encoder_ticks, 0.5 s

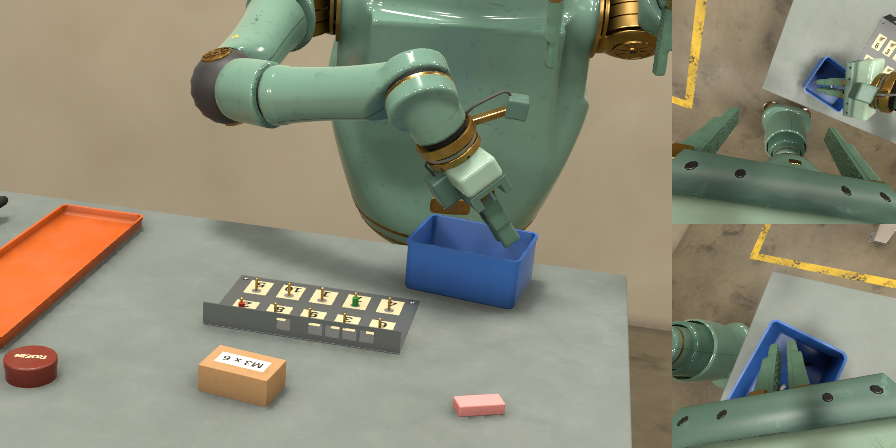R joints 89 17 -70 80 130 -95 -22, 530 37 68, -20 54 -81, 94 35 0, 10. L joints 139 29 -99 90 164 -123 104, 495 132 268, 0 0 -100, 0 -100 0, 110. Torso joints 225. Camera 1747 -117 522, -94 -3 -35, -5 100 6
3057,2237,1246,2955,3522,966,1793,10,3627,2377,927,3074,3910,650,3231,110,225

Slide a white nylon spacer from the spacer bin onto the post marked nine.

2999,2230,1244,2931,3473,992,1734,10,3627,2377,927,3074,3911,650,3231,110,225
